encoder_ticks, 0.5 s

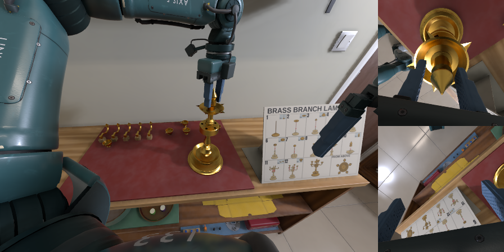R joints 139 43 -100 115 -48 97 -109, 320 -148 343, 0 0 -100, 0 100 0, 110. L joints 139 23 -126 85 -45 85 116, 471 130 311, 0 0 -100, 94 -34 0, 42. Torso joints 346. Base. Head 26 37. Camera 107 38 488, 72 35 -60, 44 -90 0
3630,2533,909,3352,1504,3151,812,110,3628,2307,613,3019,1538,3012,3364,42,346,0,0,2048,2342,2471

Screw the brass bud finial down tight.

3630,2532,910,3350,1505,3153,812,110,3639,2299,594,3016,1552,3003,3755,4,345,0,0,2048,2342,2471
